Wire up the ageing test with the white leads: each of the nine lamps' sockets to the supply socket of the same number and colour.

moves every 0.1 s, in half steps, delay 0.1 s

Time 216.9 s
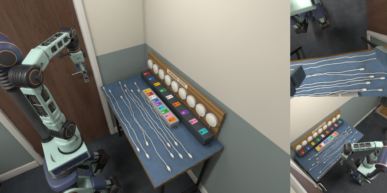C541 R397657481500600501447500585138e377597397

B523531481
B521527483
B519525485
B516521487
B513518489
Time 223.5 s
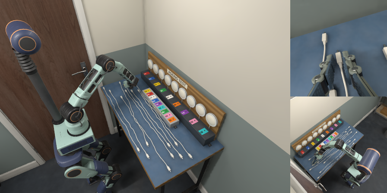C541 R449750572466565568590500544018e435638483

R496510505
R498508506
R500500500
hold
hold
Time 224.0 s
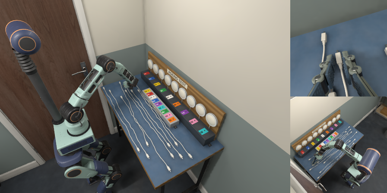C541 R448752573466565569590500544018e435639484

hold
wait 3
R500502500502500501482
hold
R500502500500500500500
hold
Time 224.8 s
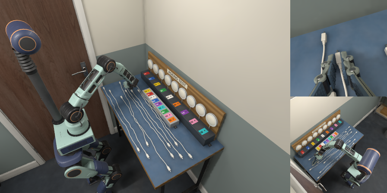C541 R448752573466564569590500544012e436639483

hold
hold
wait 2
R503476497498498490500
R509450489493494480500
R522426470490492474500
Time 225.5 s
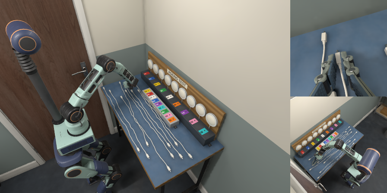C541 R449750573467565569590498544011e435637483

R535420454488490471500
R546420439487490470500
R550428434487490470500
R554438430487492470500
R555446428484492471500
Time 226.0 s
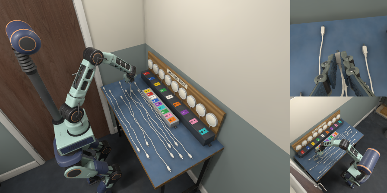C541 R458730560482579559583480552011e421619474

R556452426483492473500
R557456424483492473500
R557462422483494473500
R560468421483494473500
R560474421481494474500
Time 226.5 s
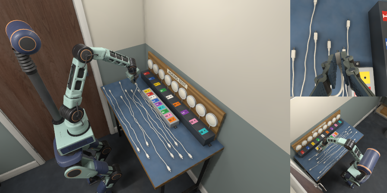C541 R473716539500589546572468561011e411609464

R560476421480496476500
R559480423480496476500
R562482422480494476500
R562486422480494476500
R562490422479496478500
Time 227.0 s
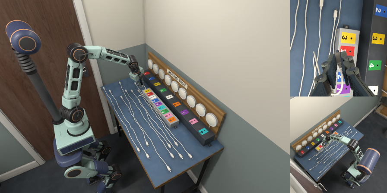C541 R489710517519593531561464571011e407606458

R563492425478496480500e496500505
R564494423476494479500e499502508
R565498424476494479500e503504508
R565502426478494480500e509508510
R566506428477494482500e513510516
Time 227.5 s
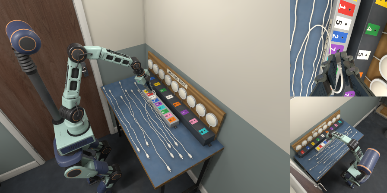C541 R506708496536592513550469581011e407606459

R568508427475494483500e519514521
R571512430475494483500
R570522434475494483500
R569538440474494484500
R564552453476492485500
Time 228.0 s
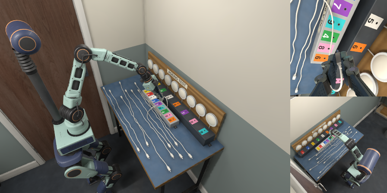C541 R524711476550587495541482589011e413610464

R546568470474490484500
R526574485473490486500
R510562498481494489500
R502542501489496495500
R497520501
